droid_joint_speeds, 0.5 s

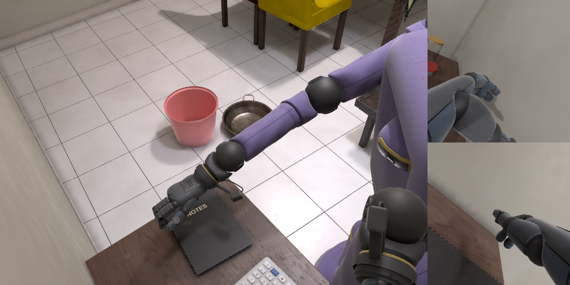R joints 68 -10 -65 42 29 -23 23, 679 138 850, 36 29 -89, 70 54 46, 0, tips 59 81 68, 26 78 102, 7 78 102. L joints 47 9 8 144 -62 -105 85, 390 485 1181, 79 58 -20, 60 -80 7, 83, tips 17 11 104, 26 -92 107, 7 -92 107. Torso joints 292. Camera 464 568 1608, 16 -66 -73, -98 -16 -6

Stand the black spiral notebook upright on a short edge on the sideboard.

[-0.08, -0.02, 0.23, 0.06, -0.09, -0.07, -0.18, 1.00, 0.000, 0.000, 0.000, 0.000, 0.000, 0.000, 0.000, 0.000, 0.000, 0.14, -0.38, 0.23, 0.00, -0.15, 0.45, -0.26, 0.00, 0.000, 0.000, 0.000, 0.000, 0.000, 0.000, 0.000, 0.000, 0.000, -0.023]
